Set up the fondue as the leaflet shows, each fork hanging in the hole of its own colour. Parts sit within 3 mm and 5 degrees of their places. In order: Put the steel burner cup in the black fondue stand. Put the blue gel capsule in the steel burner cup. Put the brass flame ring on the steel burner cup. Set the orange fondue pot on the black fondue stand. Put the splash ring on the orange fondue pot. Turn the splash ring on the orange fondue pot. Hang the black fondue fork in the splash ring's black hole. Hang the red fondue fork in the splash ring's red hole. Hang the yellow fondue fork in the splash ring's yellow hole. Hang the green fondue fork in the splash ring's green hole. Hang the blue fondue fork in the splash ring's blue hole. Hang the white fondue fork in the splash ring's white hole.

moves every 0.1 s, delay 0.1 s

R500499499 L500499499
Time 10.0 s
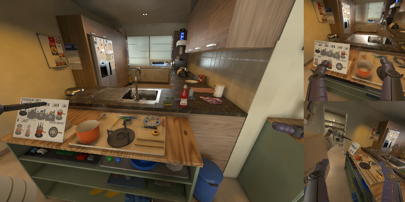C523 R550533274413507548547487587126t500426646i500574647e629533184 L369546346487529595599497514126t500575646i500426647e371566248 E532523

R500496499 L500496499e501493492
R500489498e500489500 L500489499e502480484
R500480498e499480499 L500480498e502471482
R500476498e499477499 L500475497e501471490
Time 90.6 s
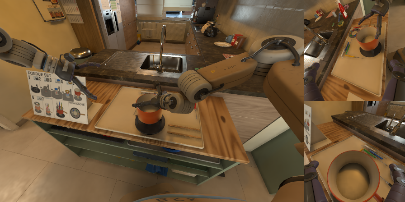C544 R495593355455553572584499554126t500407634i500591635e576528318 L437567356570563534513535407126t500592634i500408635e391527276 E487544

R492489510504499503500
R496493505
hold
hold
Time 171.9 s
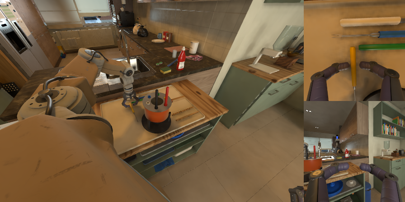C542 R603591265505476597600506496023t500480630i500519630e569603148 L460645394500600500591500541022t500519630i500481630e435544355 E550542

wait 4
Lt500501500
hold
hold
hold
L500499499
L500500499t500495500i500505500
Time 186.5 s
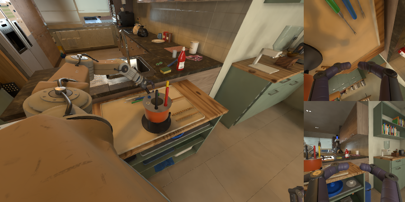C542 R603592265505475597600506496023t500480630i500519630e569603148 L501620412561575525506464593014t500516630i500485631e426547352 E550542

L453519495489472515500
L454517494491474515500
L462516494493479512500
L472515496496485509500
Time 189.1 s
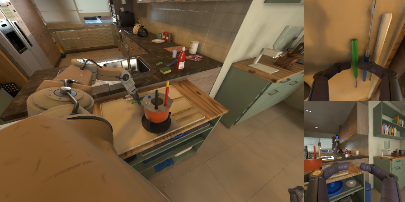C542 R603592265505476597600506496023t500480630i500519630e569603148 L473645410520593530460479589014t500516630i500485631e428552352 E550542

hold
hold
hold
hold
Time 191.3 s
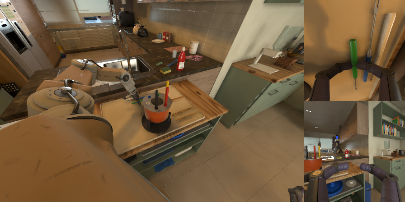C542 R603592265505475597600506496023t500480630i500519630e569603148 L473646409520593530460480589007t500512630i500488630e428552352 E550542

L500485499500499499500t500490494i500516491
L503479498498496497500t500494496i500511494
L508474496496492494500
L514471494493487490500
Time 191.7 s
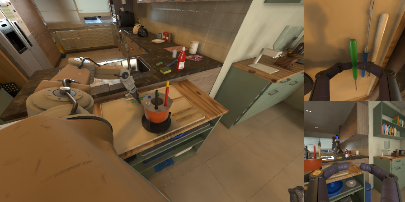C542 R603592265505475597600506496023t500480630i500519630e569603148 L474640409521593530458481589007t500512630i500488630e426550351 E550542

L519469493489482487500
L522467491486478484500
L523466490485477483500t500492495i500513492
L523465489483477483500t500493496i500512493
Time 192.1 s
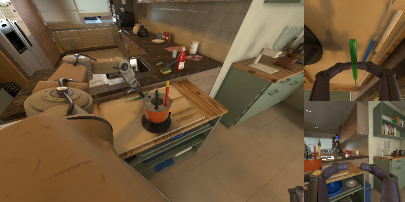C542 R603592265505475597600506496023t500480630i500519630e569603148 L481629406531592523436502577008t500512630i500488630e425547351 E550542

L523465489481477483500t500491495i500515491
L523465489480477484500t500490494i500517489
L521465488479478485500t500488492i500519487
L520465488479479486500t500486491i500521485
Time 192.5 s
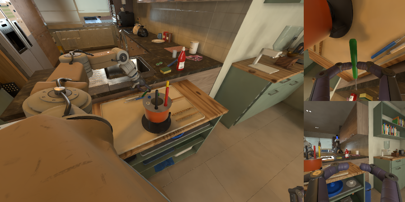C542 R603592265505475597600506496023t500480630i500519630e569603148 L491614402547587513419537546007t500512630i500488630e425545351 E550542

L519464487478479487500t500485490i500523484
L518464486476480487500
L517464486475481487500e501494501
L515464486474482489500
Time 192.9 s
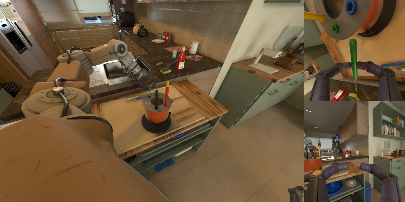C542 R603592265505475597600506496023t500480630i500519630e569603148 L499600397561579502421561505007t500512630i500488630e425543351 E550542

L514464486473482490500
L512465485472484490500
L511465484471485491500
L509465484471486492500
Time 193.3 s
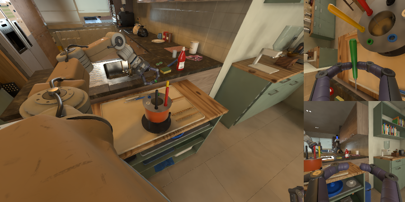C542 R603592265505475597600506496023t500480630i500519630e569603148 L506585391573568491435565461007t500512630i500488630e425541351 E550542

L508467484471487493500
L505467483469488493500
L503467482468490494500
L501469482468492495500
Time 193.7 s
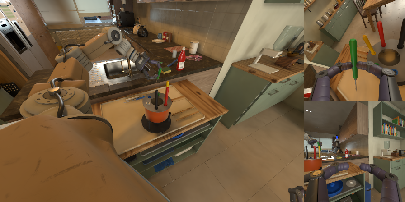C542 R603592265505475597600506496023t500480630i500519630e569603148 L509571385582553480452546425007t500512630i500488630e424541351 E550542

L500472482469493496500
L499480484474495497500
L498488487479497498500
L499496492487498499500t500487491i500521485
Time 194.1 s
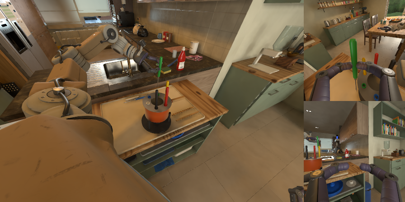C542 R603592265505475597600506496023t500480630i500519630e569603148 L510560378587537469463511408007t500512630i500488630e422541350 E550542

L500500495t500490494i500516489
L500501496498500499500t500494496i500511493
hold
hold
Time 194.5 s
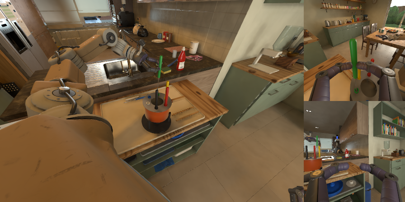C542 R603592265505476597600506496023t500480630i500519630e569603148 L509559376588532466464500407007t500512630i500488630e419542349 E550542

hold
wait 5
L499501498501500499500
L498502498500500497500
L498502498500499496500
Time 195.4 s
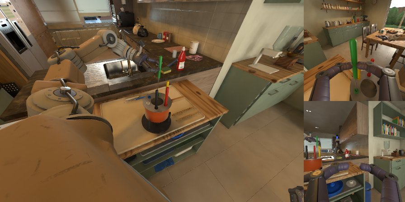C542 R603592265505476597600506496023t500480630i500519630e569603148 L509560376589532466464501407007t500513630i500488630e419542348 E550542

L498502497500499496500
Lt500493496i500512492
Lt500493497i500511493
hold
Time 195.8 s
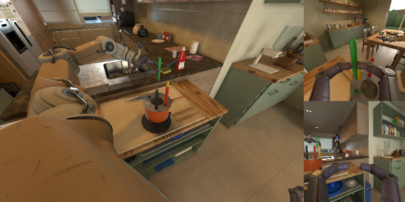C542 R603591265505475597600506496023t500480630i500519630e569603148 L509561376590527467465502406007t500513630i500489630e415540346 E550542

hold
hold
hold
L500500498
L500502498
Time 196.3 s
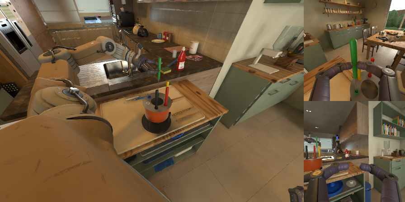C542 R603592265505475597600506496023t500480630i500519630e569603148 L509561376590527467465502406007t500513630i500489630e414540346 E550542

L500504498
L500504497
L500504497
L500503498
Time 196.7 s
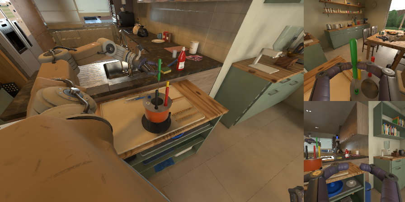C542 R603592265505476597600506496023t500480630i500519630e569603148 L509563376590527467465502406007t500513630i500489630e414541346 E550542

hold
L499500498
hold
hold
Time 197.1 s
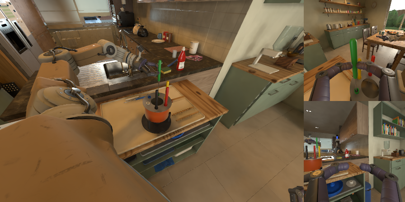C542 R603592265505476597600506496023t500480630i500519630e569603148 L509564376590527467465502406007t500513630i500489630e414541345 E550542

hold
L500503498
L500508498
L500517498
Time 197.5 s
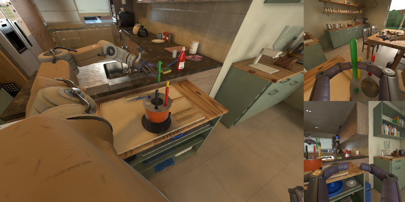C542 R603592265505476597600506496023t500480630i500519630e569603148 L509566376590527467465502406007t500513630i500489630e414541345 E550542

L499524498
L499528498500500499500
L499528498
L500525498
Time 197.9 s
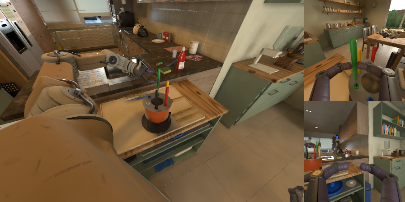C542 R603592265505476597600506496023t500480630i500519630e569603148 L509576376590526466465502407007t500513630i500489630e414542346 E550542

L500521498
L500516498
L500512498
L500508498
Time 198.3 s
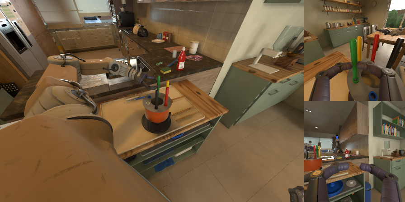C542 R603592265505476597600506496023t500480630i500519630e569603148 L509585376590526466465502407007t500513630i500489630e416546346 E550542

L499505498
hold
hold
hold
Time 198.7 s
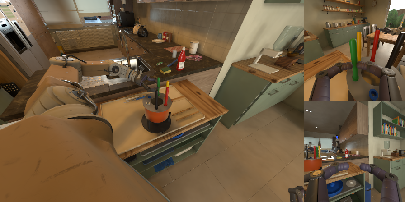C542 R603592265505476597600506496023t500480630i500519630e569603148 L509587376590526466465502406007t500513631i500489630e416547347 E550542

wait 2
Lt500497498i500506497
Lt500500499i500501500
Lt500502500i500498500
Lt500504500i500495500
Lt500507500i500493500
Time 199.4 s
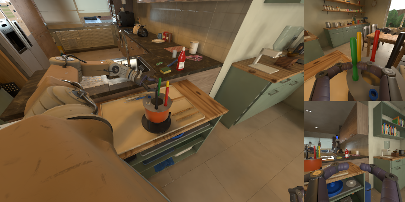C542 R603592265505475597600506496023t500480630i500519630e569603148 L509587376590526466465502406009t500514630i500488630e416547347 E550542

Li500494500
hold
Lt500501500
hold
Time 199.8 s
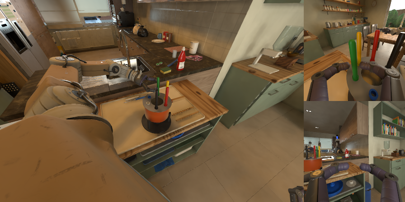C542 R603592265505476597600506496023t500480630i500519630e569603148 L509587376590526466465502406021t500520630i500482630e416547347 E550542

hold
hold
hold
hold
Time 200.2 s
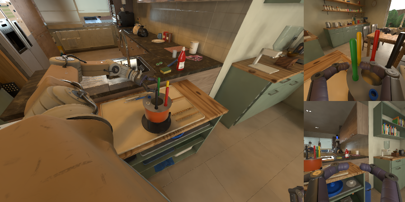C542 R603592265505476597600506496023t500480630i500519630e569603148 L509587376590526466465502406022t500520630i500481630e416547347 E550542

hold
hold
hold
hold
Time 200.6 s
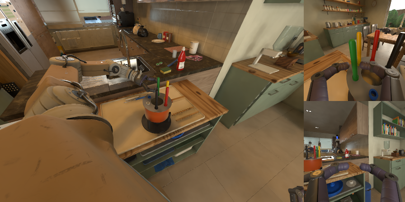C542 R603592265505476597600506496023t500480630i500519630e569603148 L509587376590526466465502406022t500520630i500481630e416547347 E550542

hold
hold
hold
hold
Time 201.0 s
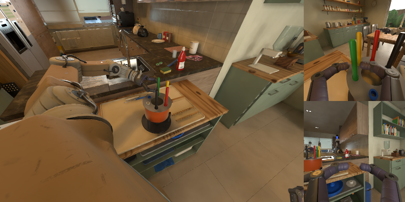C542 R603592265505476597600506496023t500480630i500519630e569603148 L509587376590526466465502406022t500520630i500481630e416547347 E550542

hold
L499497499
L496495500
L491492501
L487489503
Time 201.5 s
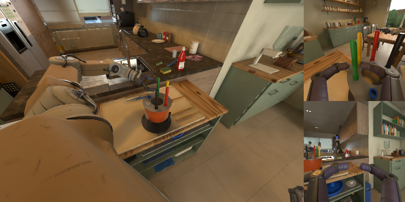C542 R603592265505476597600506496023t500480630i500519630e569603148 L508586376590526466465502406022t500520630i500481630e416547346 E550542

L486489509499498502500
L486492515499494505500t500495500i500504501
L491504524499488509500t500495498i500506498
L496516533498482514500t500496500i500503500
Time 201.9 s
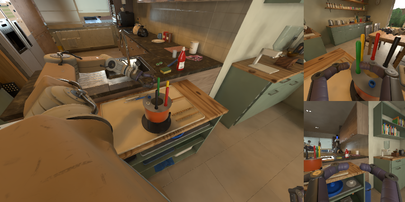C542 R603592265505476597600506496023t500480630i500519630e569603148 L502584382591531472470499404018t500518630i500483631e415544346 E550542

L498529538498478519500t500495497i500507496
L496538539498476523500t500502501i500500501
L491544537499477526500t500498499i500506498
L486546533501479527500t500502501i500497502
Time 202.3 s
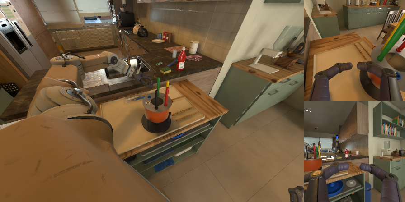C542 R603592265505476597600506496023t500480630i500519630e569603148 L501598399584554498502492400010t500515629i500488629e418546348 E550542

L480547529502481529500t500500501
L474545526503482530500t500501501
L470543524505484530500
L467541522506486530500
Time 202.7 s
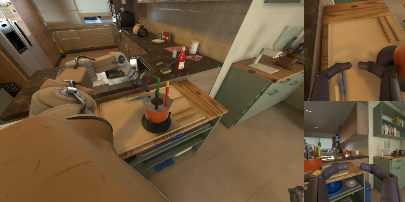C542 R603592265505476597600506496023t500480630i500519630e569603148 L491619412554582518530501405013t500515630i500486630e427551351 E550542

L471535518506489525500
L478529512505492519500
L487521506503496511500
L494513502502498505500
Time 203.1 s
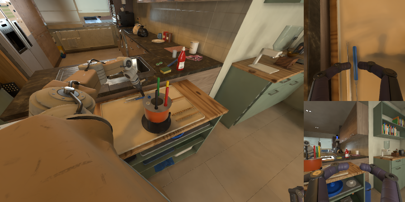C542 R603592265505476597600506496023t500480630i500519630e569603147 L479633420523593529540518410013t500515630i500485630e436555354 E550542

L498505500
hold
hold
hold
hold
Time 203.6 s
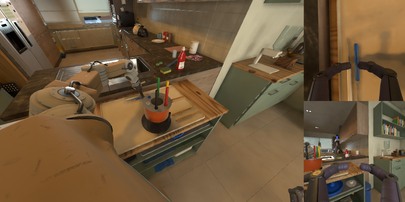C542 R603592265505476597600506496023t500480630i500519630e569603147 L478636420521593530540520411013t500515630i500485630e438556354 E550542

hold
hold
L500497498
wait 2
L500498499
hold
L500499498
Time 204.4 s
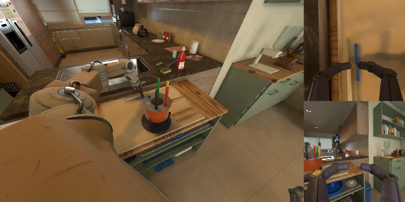C542 R603592265505475597600506496023t500480630i500519630e569603148 L479636420521593530540520411013t500515630i500485630e438556354 E550542

L500502497500500501500
L499507496
L499514497
L499518498
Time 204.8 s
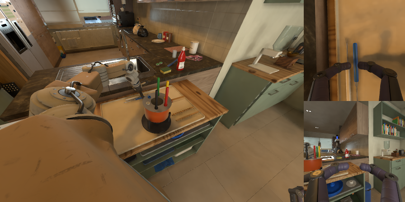C542 R603592265505476597600506496023t500480630i500519630e569603148 L478638420520593530540520411013t500515630i500485630e438557354 E550542

L500516497
L501511495
L501505495
hold
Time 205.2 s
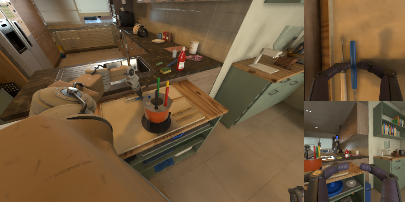C542 R603592265505476597600506496023t500480630i500519630e569603147 L479645419520593530540520411013t500515630i500485630e439560353 E550542

L500499497
L500499498
Lt500501501
Lt500502501
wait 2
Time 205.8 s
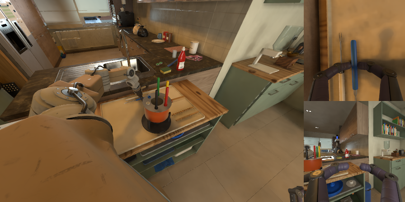C542 R603592265505476597600506496023t500480630i500519630e569603148 L479646419520593530540520411013t500515629i500485630e439561353 E550542

Lt500502502
L500500498t500497501i500505500
Lt500496501
hold
Lt500499499i500504498
Lt500494496i500513492
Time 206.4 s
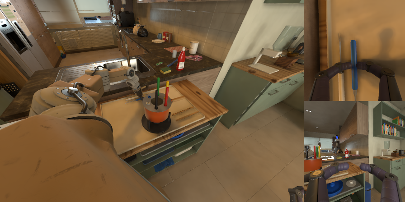C542 R603592265505475597600506496023t500480630i500519630e569603148 L479646419520593530540520411008t500512630i500487631e439561353 E550542

Lt500489492i500521485
Lt500487491i500523484
Lt500486491
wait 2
L499498499
L499495499
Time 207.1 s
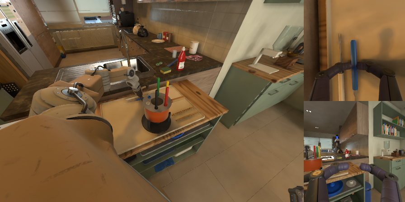C542 R603592265505475597600506496023t500480630i500519630e569603148 L479646418520593530540520411008t500512629i500488630e439561353 E550542

L500491499
L501485499t500489493i500519488
L505478496499501498500t500492495i500514492e496487502
L510471493498502494500t500494497i500511494e492485502
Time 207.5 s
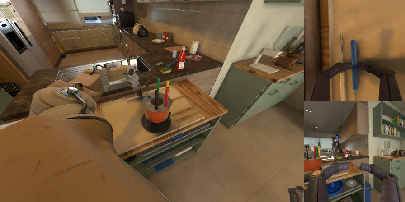C542 R603591265505476597600506496023t500480630i500519630e569603147 L479643418520593530540520411007t500512629i500488630e438559353 E550542

L517463489496504489500
L524458485495505485500t500493496i500512493
L529454483494507482500t500491494i500515491
L531451481493508480500t500490493i500517489
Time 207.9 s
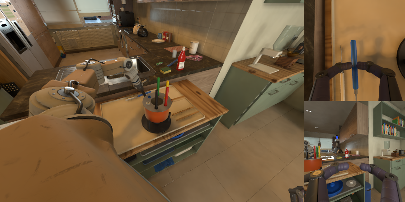C542 R603591264505475597600506496023t500480630i500519630e569603147 L486629415534591525538511408007t500512630i500488630e433553353 E550542

L530451481493509479500t500488492i500519488
L529449480494509478500t500487491i500521486
L527448479494510477500t500485490i500523484
L523448478494510477500
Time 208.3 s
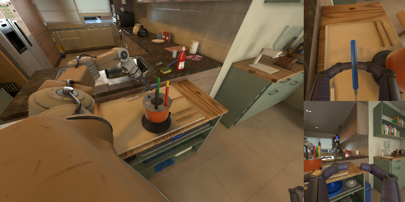C542 R603591265505475597600506496023t500480630i500519630e569603148 L499609407561578511527493404007t500512630i500488630e429549352 E550542

L521448478495511476500i500524484
L518446477495512475500
L514447475496513474500
L510448474496513472500e487499494
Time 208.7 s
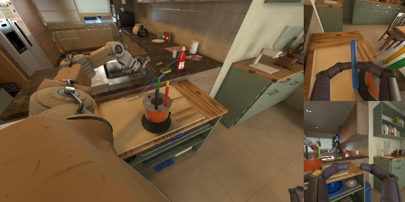C542 R603591265505475597600506496023t500480630i500519630e569603148 L509587398584555495507480402007t500512630i500488631e425547351 E550542

L504451473497514472500e487502493
L498455471498515472500e492511494
L490462471498516472500e499518496
L483469471499516471500
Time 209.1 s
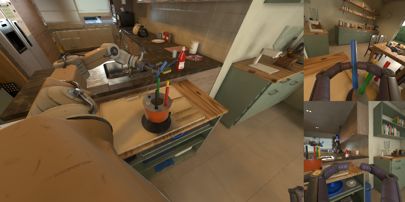C542 R603591265505475597600506496023t500480630i500519630e569603148 L511566387595519475479478405007t500512630i500488631e420548349 E550542

L477476471499516471500
L474485472500516473500
L476495476500514478500
L479503481500511484500
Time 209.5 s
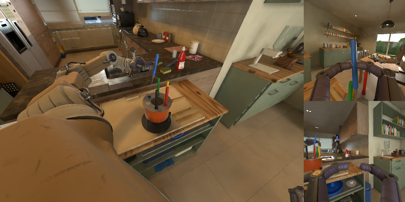C542 R603591265505476597600506496023t500480630i500519630e569603148 L503555375587483454452491413007t500512630i500488631e420555347 E550542

L486506487500507490500
L493506492500503495500
L498504495t500487491i500519487
Lt500491494i500514492
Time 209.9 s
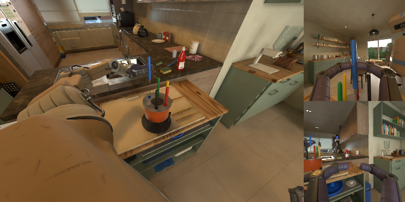C542 R603591265505476597600506496023t500480630i500519630e569603148 L496557370578470445442499418007t500512630i500488631e420558347 E550542

Lt500493495i500512493
hold
hold
L499499498502500501500
